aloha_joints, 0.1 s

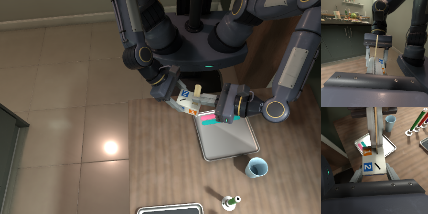R joints -30 17 -26 114 38 41 87, 442 -72 146, 23 60 -77, 93 -36 0, 60. L joints 0 44 11 82 47 79 63, 468 -32 207, -34 -90 -26, -93 36 0, 1. Torso joints 414. Camera 831 -107 857, -46 -5 -89, -1 100 -5
[0.001, 0.761, 0.193, 1.437, 0.818, 1.378, 1.100, 0.00, -0.519, 0.298, -0.461, 1.992, 0.658, 0.714, 1.514, 0.54, 0.414]

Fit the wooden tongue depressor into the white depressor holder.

[0.001, 0.761, 0.193, 1.438, 0.816, 1.373, 1.094, 0.28, -0.517, 0.294, -0.460, 1.994, 0.662, 0.714, 1.508, 0.38, 0.414]
